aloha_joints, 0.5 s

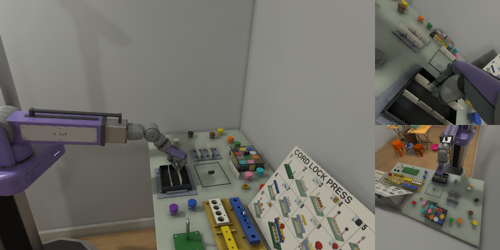R joints -19 82 62 0 -44 -1, 661 227 859, 2 -1 -100, 94 35 1, 0, tips 15 42 121, 23 54 121, 6 53 122, -8 29 64, -17 31 56. Torso joints 632. Base. Camera 823 -731 1539, -11 90 -43, 99 13 1
[-0.335, 1.435, 0.062, -0.005, -0.776, -0.022, 0.00, 0.015, 0.042, 0.121, 0.023, 0.054, 0.121, 0.006, 0.053, 0.122, -0.008, 0.029, 0.064, -0.017, 0.031, 0.056, 0.632, 0.000, 0.000, 0.000]

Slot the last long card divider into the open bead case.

[-0.322, 1.407, 0.064, 0.040, -0.747, -0.048, 0.00, 0.017, 0.057, 0.114, 0.022, 0.046, 0.118, 0.006, 0.046, 0.118, -0.008, 0.029, 0.063, -0.017, 0.031, 0.057, 0.632, 0.000, 0.000, 0.000]
